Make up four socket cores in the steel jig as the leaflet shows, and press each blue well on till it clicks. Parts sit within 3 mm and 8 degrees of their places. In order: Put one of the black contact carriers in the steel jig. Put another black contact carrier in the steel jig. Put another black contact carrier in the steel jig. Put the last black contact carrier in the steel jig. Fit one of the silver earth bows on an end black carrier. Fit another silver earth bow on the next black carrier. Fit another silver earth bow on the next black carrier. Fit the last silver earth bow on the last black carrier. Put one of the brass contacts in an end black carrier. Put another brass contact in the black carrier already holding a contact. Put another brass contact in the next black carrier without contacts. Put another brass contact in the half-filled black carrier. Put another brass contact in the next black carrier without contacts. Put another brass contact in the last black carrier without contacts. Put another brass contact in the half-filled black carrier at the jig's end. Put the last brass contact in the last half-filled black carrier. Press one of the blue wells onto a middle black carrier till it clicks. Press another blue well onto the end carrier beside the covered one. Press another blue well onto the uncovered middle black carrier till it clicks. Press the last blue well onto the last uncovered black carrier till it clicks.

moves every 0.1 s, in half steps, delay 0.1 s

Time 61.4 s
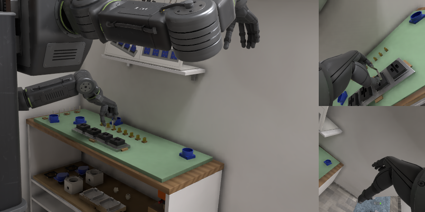C514 R555518508500600500567500574081t513490603i518589604m503590605r489590602l476588586e518505425 L461606590505600507432508427018t513482604i513439605m505463557r492466551l482466546e371578550

L530518473
L513518486
L502514497
L498510499e496500511
L497508501e495500516
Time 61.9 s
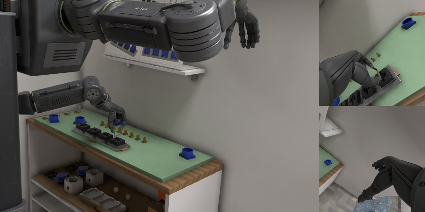C514 R555518508500600500567500574081t513490603i518589604m503590605r489590602l476588586e518505426 L468609584506600508432510428018t513482604i513439605m505463557r492466551l482466546e376579547

hold
hold
hold
hold
hold
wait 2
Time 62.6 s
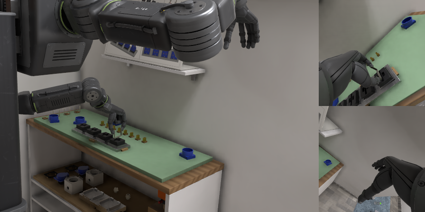C514 R555518508500600500567500574081t513490603i518589604m503590605r489590602l476588586e518505426 L468610584506600507431510428018t513482604i513439605m505463557r492466551l482466546e375579549

L496504500497498501500
L496508500495496501500
L496512500
L498512499
L498508499497500501500
L497506498496500502500
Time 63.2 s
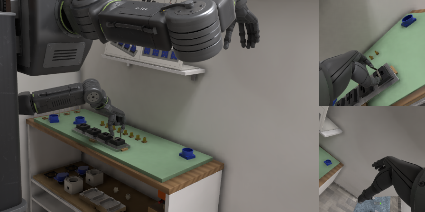C514 R555518508500600500567500574081t513490603i518589604m503590605r489590602l476588586e518505426 L468612584506600505433508426018t513482604i513439605m505463557r492466551l482466546e376579548

L499504502491500508500
L501506503486500513500
L502504504
hold
L499500502498500503500
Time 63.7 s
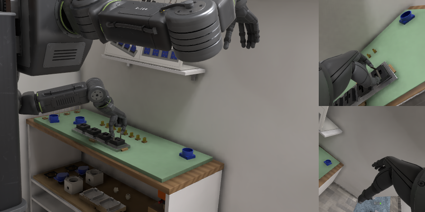C514 R555518508500600500567500574081t513490603i518589604m503590605r489590602l476588586e518505426 L468614584500600498432498426018t513482604i513439605m505463557r492466551l482466546e379579550

L497498501
hold
hold
L497506501
L497510501t499497500i501504500r500500499
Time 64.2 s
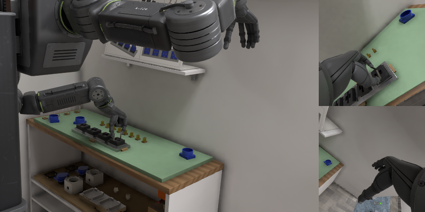C514 R555518508500600500567500574081t513490603i518589604m503590605r489590602l476588586e518505425 L468614585498600498432497426018t513482604i513439605m505463557r492466551l482466546e380579550

Lt500499500i500501500r500500499
Lt500501500i500499500r500500501
Li500498500r500500501
Lt500502500i500498500
Lt500503500i500497500
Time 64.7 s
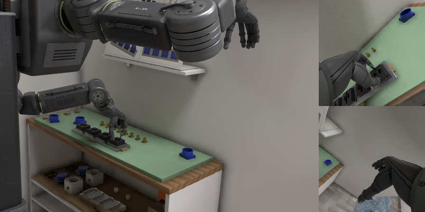C514 R555518508500600500567500574081t513490603i518589604m503590605r489590602l476588586e518505426 L468615585498600498433497426021t512484604i513437605m505463557r492466551l482466546e379579550

hold
Lt501503500m500500503r500500502l500501502
Li500499500m500500504r500501502
Lm500500504r500501502l500501502
Lt500501500i500499500r500500502l501501502
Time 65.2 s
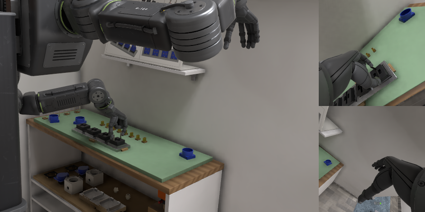C514 R555518508500600500567500574081t513490603i518589604m503590605r489590602l476588586e518505426 L468615585498600498432497426025t513487604i513435605m505464560r492466553l482467548e379579550

Lm500500502r500500502
L497496501
L497488501l500500501
L497480501
L498468499
L497462498
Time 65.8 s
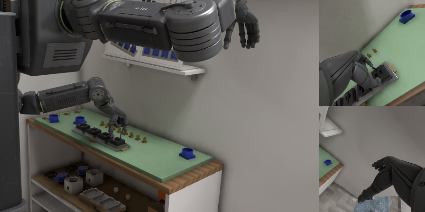C514 R555518508500600500567500574081t513490603i518589604m503590605r489590602l476588586e518505426 L468613585498600498432497426026t513488604i513434605m505464562r492466555l482467550e380579550

L498468499
hold
hold
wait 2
L492500502
L473504514498498496500
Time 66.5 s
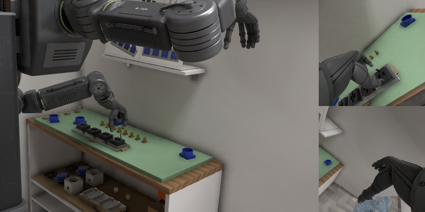C514 R555518508500600500567500574081t513490603i518589604m503590605r489590602l476588586e518505426 L468608585498600498432497426026t513488604i513434605m505464562r492466555l482467550e381579550

L437508537494494494500e446494497
L391508564494490490500e410486492
L349496588498488487500e376474486
L320472603509488484500e351456485
L310438607519492483500e343438487
